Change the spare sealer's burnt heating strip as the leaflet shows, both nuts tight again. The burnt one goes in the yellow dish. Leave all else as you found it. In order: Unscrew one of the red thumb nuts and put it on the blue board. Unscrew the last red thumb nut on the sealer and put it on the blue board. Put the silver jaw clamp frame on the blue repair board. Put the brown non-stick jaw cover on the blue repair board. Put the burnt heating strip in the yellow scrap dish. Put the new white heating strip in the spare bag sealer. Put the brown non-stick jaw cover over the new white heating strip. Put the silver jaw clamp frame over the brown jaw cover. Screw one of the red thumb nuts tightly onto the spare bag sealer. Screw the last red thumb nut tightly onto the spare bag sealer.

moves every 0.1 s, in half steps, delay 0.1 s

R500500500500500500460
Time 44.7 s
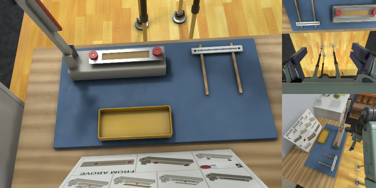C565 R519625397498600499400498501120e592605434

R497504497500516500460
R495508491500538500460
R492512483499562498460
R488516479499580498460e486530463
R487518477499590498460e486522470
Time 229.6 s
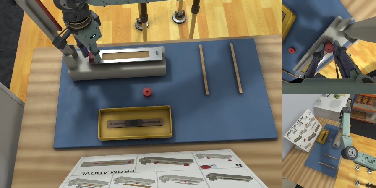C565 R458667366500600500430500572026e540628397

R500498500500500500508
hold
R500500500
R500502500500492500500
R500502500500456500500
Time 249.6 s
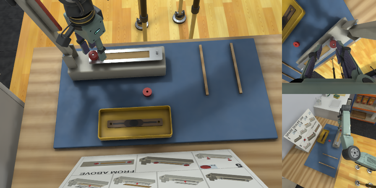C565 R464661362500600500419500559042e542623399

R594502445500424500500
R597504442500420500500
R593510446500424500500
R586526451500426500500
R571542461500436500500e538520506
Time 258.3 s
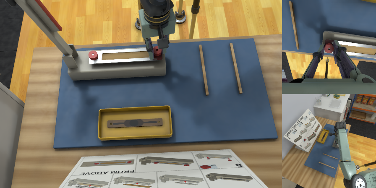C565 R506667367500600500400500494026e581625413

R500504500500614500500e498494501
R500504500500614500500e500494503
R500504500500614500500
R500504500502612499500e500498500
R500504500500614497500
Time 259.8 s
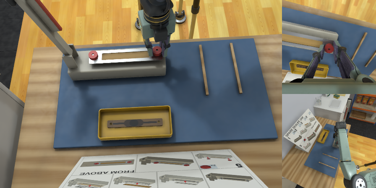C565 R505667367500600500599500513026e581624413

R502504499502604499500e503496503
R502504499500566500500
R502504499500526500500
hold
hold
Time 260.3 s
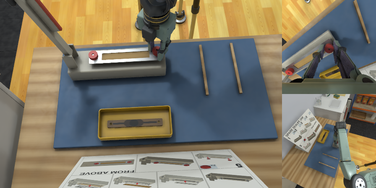C565 R506667367500600500584500446026e581625413

R502504499499500498514
R502504499499500498508
hold
hold
R500500500500492500500
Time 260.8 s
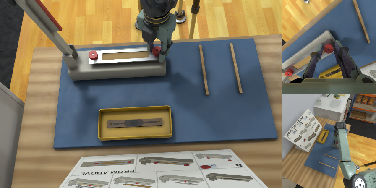C565 R506667367500600500584500445039e581625413

R500500500500450500500
R500500500500406500500
R500498500500386500500e498462514
R500498500498382501500
R500498500498378501500
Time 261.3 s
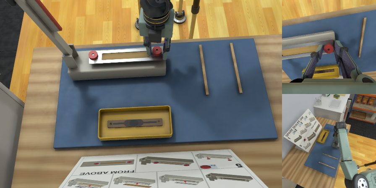C565 R506667367501600500600499498034e580620415

R500500500500378503500e501492504
R500500500501380502500
R500500500500380500500e499502498
R500498500500380500500e501500502
R500500500498382501500e503510497
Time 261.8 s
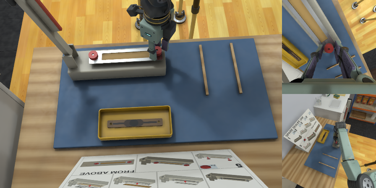C565 R506667367500600500544500590034e580616417

R500500500500378500500
R498500501500378500500e500506497
R500498500500382500500
R500500500500382500500e500502500
R502500499500378500500e500500500
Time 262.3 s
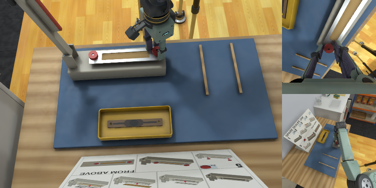C565 R506667367500600500441500581034e580616417

R499502498498378501500e500506497
R500500500500380500500e500500500
R498498501500380500500e498494501
R500498500500382500500e500498500
R500500500500378500500e500500500
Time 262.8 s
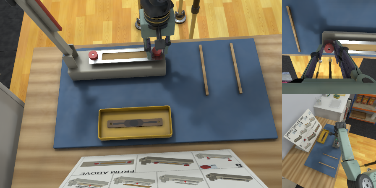C565 R506667367500600500402500482034e580616417

R500502500500380500500e502506499
R500500500500380500500
R500500500500382500500e500500500
R500498500500388500500e500500500
R500500500500428500500
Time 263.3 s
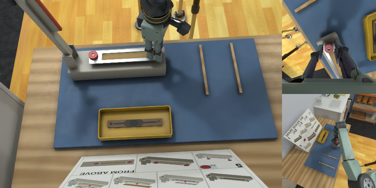C565 R506667367500600500472500404034e580615417

hold
hold
R500502500500500500500
hold
R500500500
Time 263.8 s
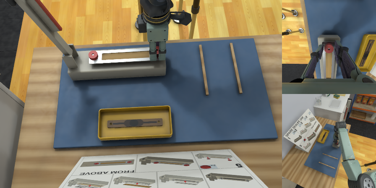C565 R506667367500600500504500400034e580614417

R502500499500500500488
hold
R500500500
hold
hold
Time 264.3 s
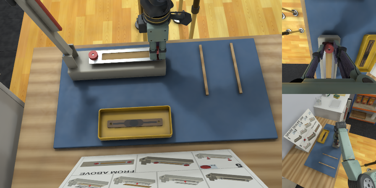C565 R506667367500600500504500400027e580614417

hold
R499500498500508500495
R499500498500546500500
R499498498500588500500
R499498498500608500500
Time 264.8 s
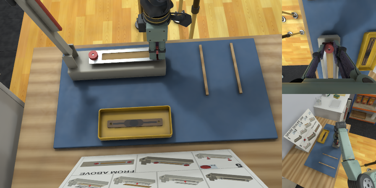C565 R506667367500600500491500400026e580615417

R499498498500614500500e503538485
R499498498500612500500
R500498500500612500500
R500498500500614500500e499512496
R500498500500612500500e500500500
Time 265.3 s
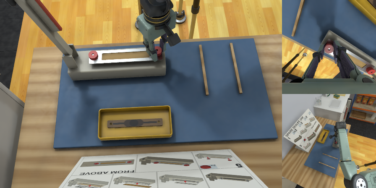C565 R506667367500600500411500455026e581624413

R500498500500610500500
R500498500500612500500e499502498
R500498500502614499500e498496501
R500498500502612499500
R501496502500610500500e498494501
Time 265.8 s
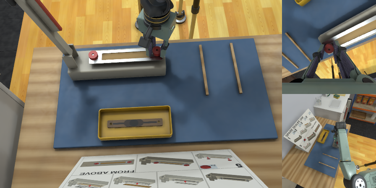C565 R506667367500600500415500553026e581625413

R501496502500610500500
R501496502500610500500e499500498
R501496502502612499500e498490501
R503496500500610497500
R503496500499610498500e498496501
